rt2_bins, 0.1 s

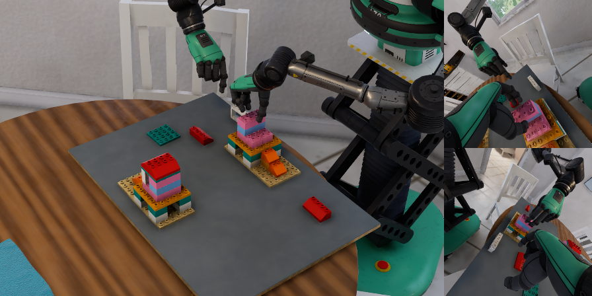R 464 -227 133, 0 0 -100, 0 100 0, 49, tips 15 3 124, 15 90 126, 6 44 74, -10 41 66, -22 39 60. L 466 -53 135, 2 -1 -100, 0 100 -1, 40, tips 15 -19 124, 24 -73 125, 7 -74 124, -10 -40 59, -22 -39 54. Base. Camera 1376 1079 1162, -46 -64 -62, -81 58 1

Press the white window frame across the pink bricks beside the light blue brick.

0 119 138 118 128 128 131 126 128 128 128 128 128 128 128 128 128 128 128 128 128 128 128 128 141 137 128 128 128 92 128 133 128 128 124 128 128 124 128 128 128 128 128 128 128 128 128 128
